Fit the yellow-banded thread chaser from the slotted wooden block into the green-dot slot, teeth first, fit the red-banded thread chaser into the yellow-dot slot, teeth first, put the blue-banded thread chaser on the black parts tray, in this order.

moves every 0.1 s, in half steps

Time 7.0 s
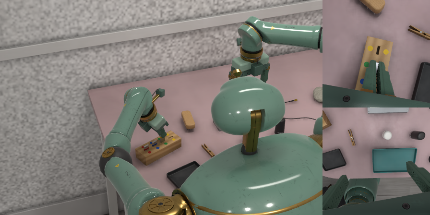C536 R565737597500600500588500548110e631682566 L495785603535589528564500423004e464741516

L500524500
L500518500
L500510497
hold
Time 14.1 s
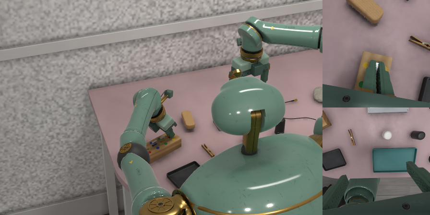C536 R565737597500600500588500548110e631682566 L502790609535589529564500423004e476741521

L500504500499500501540
L499504499500500500540
L501500499500500500529
hold
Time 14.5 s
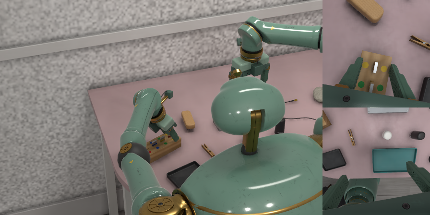C536 R565737597500600500588500548110e631682566 L502790609535589528564499423051e477741521

hold
hold
hold
hold
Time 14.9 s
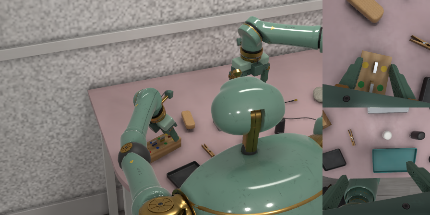C536 R565737597500600500588500548110e631682566 L502790609535590528564499423051e477741521

L497484497e490488498
L492470494
L472468477
L450478459
